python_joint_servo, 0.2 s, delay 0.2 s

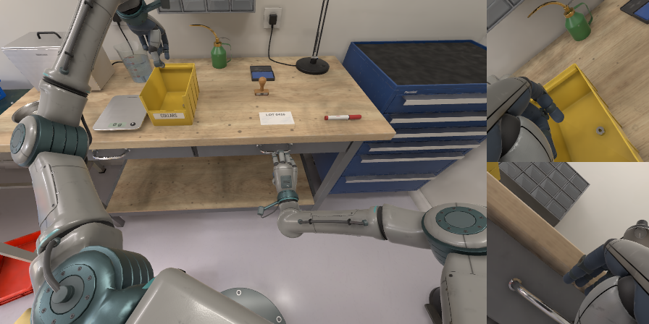R joints 91 11 46 100 -58 90 -69, 570 113 69, 76 39 -51, 45 24 86, 65, tips 15 10 122, 21 86 123, 3 94 123, -12 86 119, -27 86 105. L joints 99 67 120 74 -70 -124 72, 559 490 365, -7 -10 -99, -87 -48 11, 32, tips 15 -13 109, 15 -83 110, 6 -36 87, -8 -31 79, -18 -33 70. Torso joints 722. Camera 120 33 626, 57 27 -77, 42 -91 0
right.servo_j([1.586, 0.198, 0.803, 1.738, -1.007, 1.574, -1.208])
right.gripper.move(0.065)
right.move_thumb(0.015, 0.010, 0.122)
right.move_index(0.021, 0.086, 0.123)
right.move_middle(0.003, 0.094, 0.123)
right.move_ring(-0.012, 0.086, 0.119)
right.move_little(-0.027, 0.086, 0.105)
left.servo_j([1.733, 1.172, 2.090, 1.290, -1.219, -2.161, 1.256])
left.gripper.move(0.032)
left.move_thumb(0.015, -0.013, 0.109)
left.move_index(0.015, -0.083, 0.110)
left.move_middle(0.006, -0.036, 0.087)
left.move_ring(-0.008, -0.031, 0.079)
left.move_little(-0.018, -0.033, 0.070)
torso.move(0.722)

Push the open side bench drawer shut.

right.servo_j([1.619, 0.227, 0.793, 1.817, -0.990, 1.592, -1.233])
right.gripper.move(0.060)
right.move_thumb(0.015, 0.009, 0.122)
right.move_middle(0.004, 0.085, 0.123)
left.servo_j([1.734, 1.171, 2.090, 1.290, -1.218, -2.163, 1.257])
left.move_middle(0.006, -0.036, 0.086)
left.move_ring(-0.008, -0.031, 0.078)
left.move_little(-0.017, -0.033, 0.070)
